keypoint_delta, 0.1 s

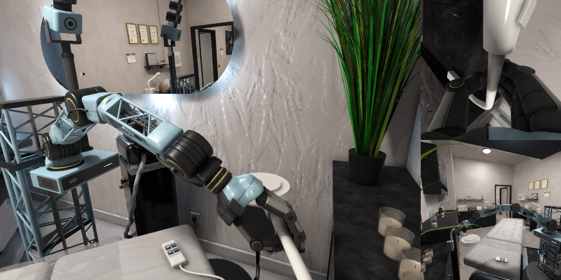R 147 357 433, 73 63 -26, 66 -75 4, 0, tips 0 -8 174, 30 -1 173, 0 10 177, -30 13 178. Camera 1444, -1 29 96, 100 5 0

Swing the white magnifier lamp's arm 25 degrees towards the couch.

R461497485509499522508499525t500517490i500498499m500488495r500486494
